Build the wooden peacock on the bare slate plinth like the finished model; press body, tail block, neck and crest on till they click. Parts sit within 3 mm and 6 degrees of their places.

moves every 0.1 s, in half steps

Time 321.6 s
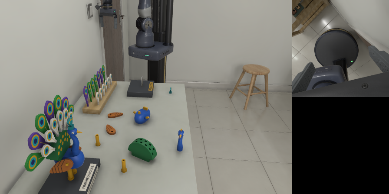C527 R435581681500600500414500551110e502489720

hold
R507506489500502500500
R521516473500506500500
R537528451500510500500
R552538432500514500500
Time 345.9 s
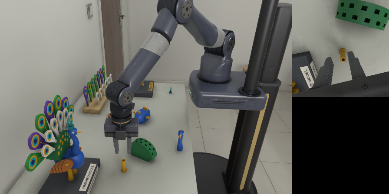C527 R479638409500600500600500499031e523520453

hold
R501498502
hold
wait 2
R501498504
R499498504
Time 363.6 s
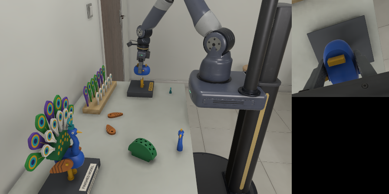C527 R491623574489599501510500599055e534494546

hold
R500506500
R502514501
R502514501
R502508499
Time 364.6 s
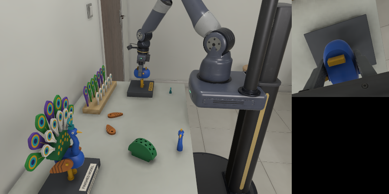C527 R491628574489599501510500599055e532497548

R502512499
R502510499
R502506499
R500502500
hold
hold
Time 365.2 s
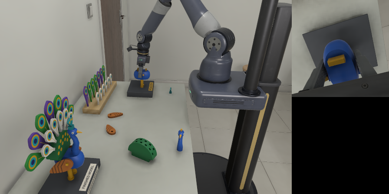C527 R491630574490599501510500600055e531498549

R502506499
R502512499
R502518499
R502524499
R502524501
hold
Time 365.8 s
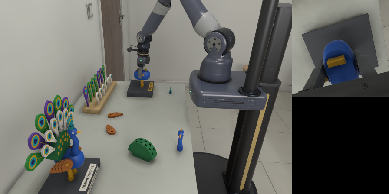C527 R491631574489599501510500600055e530499549

R502510499
R502500499
R502494501
R502490501
hold
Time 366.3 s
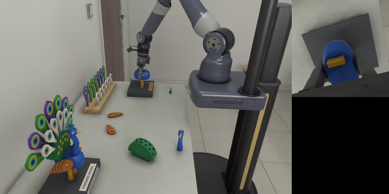C527 R491632574489599501510500600055e530499549

R502488501
hold
hold
R502490501500500500511
hold
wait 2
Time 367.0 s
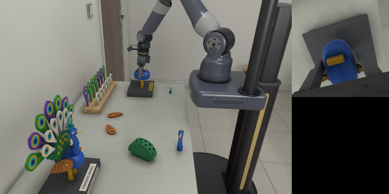C527 R491630574489599501510500599066e531498549

R502486499
R504462499
R508442498
R510432497
R502440485499498498500
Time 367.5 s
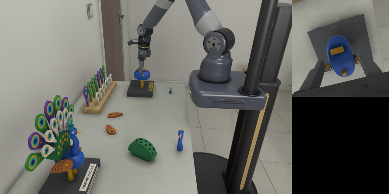C527 R492619574489599501510500600066e537491544

R490462459501494496500
R475486430504492493500
R463502405505490488500
R456514390506486486500
R455520386507484483500
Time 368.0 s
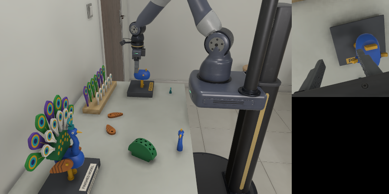C527 R485616554498600504501496600066e533489531

R455524386507484481500
R456526388505482482500
R456528390505482482500
R457528392504482480500
R456530388504480478500
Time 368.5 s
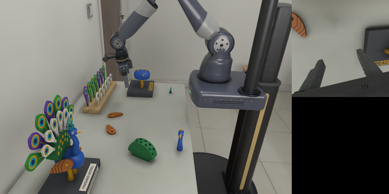C527 R473623523515598511484491598066e517499514

R458532389504480478500
R458532389502482479500
R457532392500484479500
R457536392500484479500
R459538391501484481500
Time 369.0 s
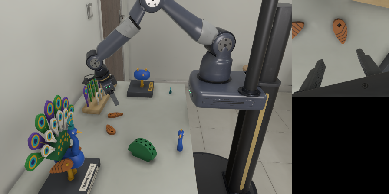C527 R461632493533593518466494594066e503519495

R461540391501484481500
R462544395499486484500
R469546411498490486500
R482546434499494490500
R493534462499496496500
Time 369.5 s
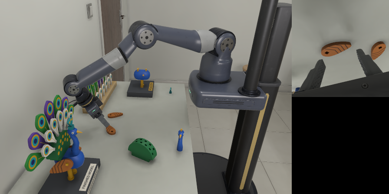C527 R453645467544587523455499589066e496551479

R498514486
hold
R501498502500500500500
hold
hold
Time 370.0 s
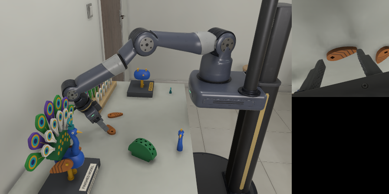C527 R453647465544586523454500589066e496555478

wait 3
R501498504
hold
R501498504
hold
hold
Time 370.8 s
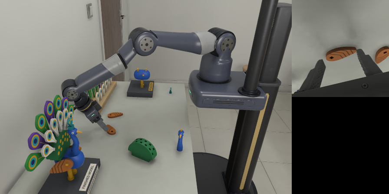C527 R452647466544587523454500589066e496554478

R507500504500500500526
R512502507
R517504507
R517506507
R520512511
